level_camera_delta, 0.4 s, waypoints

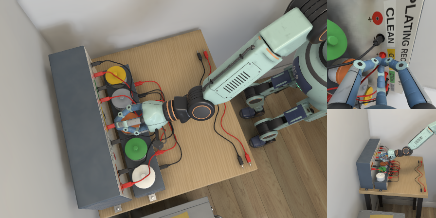R -148 832 246, -94 32 -14, -35 -78 53, 0, tips 0 -8 146, 2 3 144, -11 5 148. Camera 1026, -2 94 33, 100 2 0

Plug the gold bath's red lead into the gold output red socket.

R517496506500500501512t500490500i513505502m497504499
